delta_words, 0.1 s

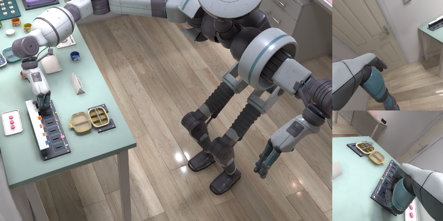R -464 1242 1120, -8 99 -11, 47 -6 -88, 0, tips 24 47 133, 27 68 135, 9 55 90. L 379 979 693, 0 100 0, 79 0 62, 119, tips 21 14 152, 30 -130 154, 6 -130 154. Base. Camera 2066, 3 74 67, 100 -4 0

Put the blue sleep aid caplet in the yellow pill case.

R up 2 tipaway 0t501501500i500499500m500500500 L right 0 B500500500
